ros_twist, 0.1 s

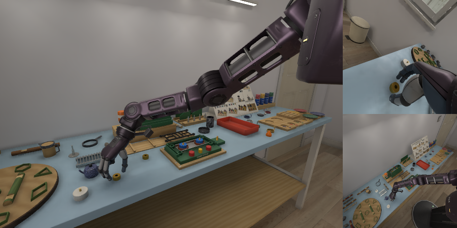R 541 35 22, 0 0 -100, 22 98 0, 36, tips 12 14 105, 20 64 105, 5 63 105, -8 34 55, -18 33 50. Base. Camera 144 316 355, 52 -80 -29, -84 -55 -1

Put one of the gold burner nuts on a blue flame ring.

twist: {linear: {x: -0.001, y: 0.001, z: -0.015}, angular: {x: 0.00, y: 0.00, z: 0.00}}
gripper: {position: 0.036}
thumb: {thumb_x: 0.000, thumb_y: 0.000, thumb_z: 0.000}
index: {index_x: 0.000, index_y: 0.000, index_z: 0.000}
middle: {middle_x: 0.000, middle_y: 0.000, middle_z: 0.000}
ring: {ring_x: 0.000, ring_y: 0.000, ring_z: 0.000}
little: {little_x: 0.000, little_y: 0.000, little_z: 0.000}
cmd_vel: {linear: {x: 0.000, y: 0.000}, angular: {z: 0.00}}
